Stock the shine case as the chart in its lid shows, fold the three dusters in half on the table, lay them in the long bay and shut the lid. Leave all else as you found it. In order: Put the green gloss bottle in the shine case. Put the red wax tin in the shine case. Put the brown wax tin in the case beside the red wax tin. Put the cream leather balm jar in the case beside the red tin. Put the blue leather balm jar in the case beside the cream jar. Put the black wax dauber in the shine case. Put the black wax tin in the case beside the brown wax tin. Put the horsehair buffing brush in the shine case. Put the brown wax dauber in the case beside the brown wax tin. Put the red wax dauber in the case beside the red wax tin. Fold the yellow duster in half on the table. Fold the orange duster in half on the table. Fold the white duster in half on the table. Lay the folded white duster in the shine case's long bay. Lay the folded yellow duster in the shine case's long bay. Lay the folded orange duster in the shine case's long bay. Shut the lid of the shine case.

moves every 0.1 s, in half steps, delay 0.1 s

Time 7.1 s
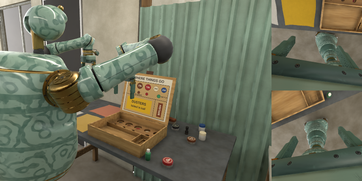C514 R484566471500600499572499430110e517506407 L421554550499600500572500431110e352519541

hold
R497500500
R494500502500502503500
R488502504503502508500 L499498498
R479506506504504512500e503504498
R469508509505508519500e503506500
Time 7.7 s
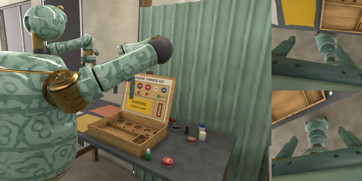C514 R483567472497600500571502430110e518507407 L421555550499600499572500431110e352519541

R460506513506512524500e502508503
R451506518506514531500e506512501
R442502520505518536500e507518502
R436496525506524541500e508520501
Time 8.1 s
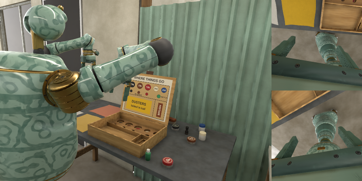C514 R474568475481598504564516425110e518509408 L421554550499600500572500431110e352519541

R431490528507530548500e509520498
R428482535504534555500e509520498
R429472542501540560500e510526500
R434462549499548564500e510528500
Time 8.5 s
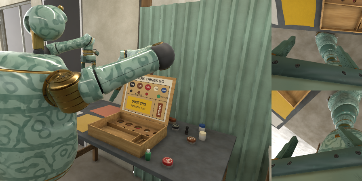C514 R458566482447584516533537413110e520514409 L421554550499600500572500431110e352519541

R443452557494554568500e512532499
R459444565489558574500e512534499
R478440573484564578500e512538499
R503442579480570582500e512536496 Le500500500
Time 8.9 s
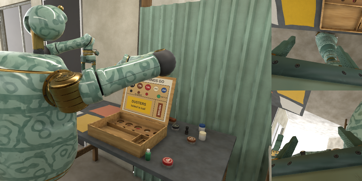C514 R447556495424552539476533409110e522520409 L421554550499600500572500431110e352519541

R528448585474574584500e510538497
R555464584468576586500e509538498
R580484580463580587500
R602512573459582585500
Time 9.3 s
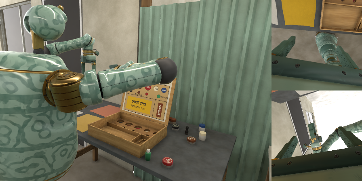C514 R452547511430523568429491430110e523525409 L421554550499600500572500431110e352519541

R616540559456584584500
R627568541452586582500
R629594517450586576500e507540492
R622614491448584570500e505544494
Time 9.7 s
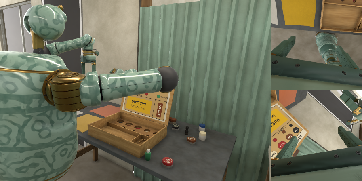C514 R476554524469519593429430491110e524532408 L421554550499600500572500431110e352519541

R613628466446584564500e504540492
R601626445447582556500e502532493
R588620424447578549500e503528490
R573604411448570540500e503526488
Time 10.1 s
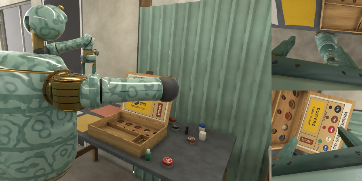C514 R500580519510550586482416551110e525541406 L421554550499600500572500431110e352519541

R556584406450560534500e501522489
R541564405451550528500e501518492
R529546410454542525500e503512488
R520530414457532523500e503512488
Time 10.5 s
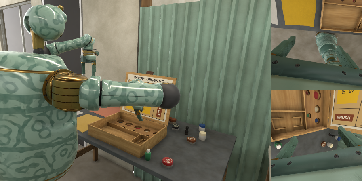C514 R513598500525581553530441575110e526546403 L421554550499600500572500431110e352519541

R513516422462524522500e502512486
R506508430464518523500e502512486
R501500436469514522500e501508489
R499496443473510518500e501506489
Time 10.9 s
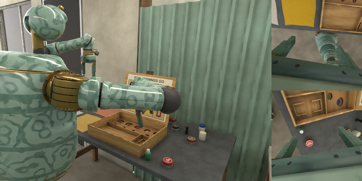C514 R516603483518596524552471580110e527548400 L421554550499600500572500431110e352519541

R498492451478506517500e501504489
R497492460481502515500e501504492
R497492467484500512500e501504494
R498492474489500511500e501504494
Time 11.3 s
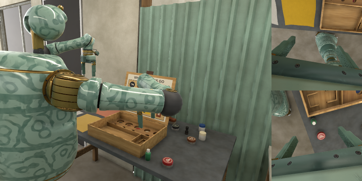C514 R515602473506600507558491581110e527550398 L421554550499600500572500431110e352519541

R498494481493500508500e500504497
R499496488495500504500
R498498494
hold
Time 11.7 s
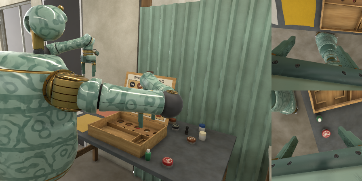C514 R515600468500600500559500581110e527550396 L421554550499600500572500431110e352519541

hold
hold
R502510499500500500495
R503524500500500500486
R504540502
